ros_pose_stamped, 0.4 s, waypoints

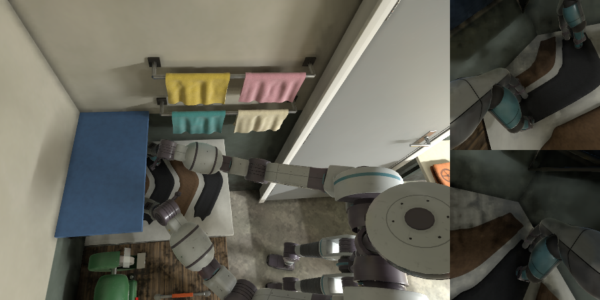R 949 -385 923, 3 -2 -100, 84 -54 4, 52, tips 21 22 153, 30 94 155, 6 94 155. L 882 -108 921, 3 -1 -100, -97 25 -3, 50, tips 21 -23 153, 30 -93 154, 6 -93 154. Base. Camera 587 229 2227, -1 -49 -87, -99 -13 8
right_pose: {position: {x: 0.9489, y: -0.3847, z: 0.9234}, orientation: {x: 0.876, y: 0.481, z: 0.010, w: 0.015}}
right_gripper: {position: 0.0518}
right_thumb: {thumb_x: 0.0211, thumb_y: 0.0220, thumb_z: 0.1530}
right_index: {index_x: 0.0297, index_y: 0.0940, index_z: 0.1545}
right_middle: {middle_x: 0.0057, middle_y: 0.0944, middle_z: 0.1547}
left_pose: {position: {x: 0.8823, y: -0.1078, z: 0.9213}, orientation: {x: -0.613, y: 0.790, z: -0.012, w: 0.007}}
left_gripper: {position: 0.0497}
left_thumb: {thumb_x: 0.0214, thumb_y: -0.0230, thumb_z: 0.1529}
left_index: {index_x: 0.0297, index_y: -0.0929, index_z: 0.1543}
left_middle: {middle_x: 0.0056, middle_y: -0.0934, middle_z: 0.1542}
base: {forward: 0.0000, left: 0.0000, turn_left: 0.000}

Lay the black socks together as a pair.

right_pose: {position: {x: 0.9488, y: -0.3848, z: 0.9211}, orientation: {x: 0.876, y: 0.481, z: 0.010, w: 0.015}}
right_gripper: {position: 0.0495}
right_thumb: {thumb_x: 0.0212, thumb_y: 0.0233, thumb_z: 0.1539}
right_index: {index_x: 0.0297, index_y: 0.0920, index_z: 0.1546}
right_middle: {middle_x: 0.0057, middle_y: 0.0924, middle_z: 0.1547}
left_pose: {position: {x: 0.8823, y: -0.1078, z: 0.9183}, orientation: {x: -0.613, y: 0.790, z: -0.012, w: 0.007}}
left_gripper: {position: 0.0483}
left_thumb: {thumb_x: 0.0212, thumb_y: -0.0244, thumb_z: 0.1529}
left_index: {index_x: 0.0297, index_y: -0.0920, index_z: 0.1543}
left_middle: {middle_x: 0.0056, middle_y: -0.0933, middle_z: 0.1543}
base: {forward: -0.0001, left: -0.0001, turn_left: 0.000}
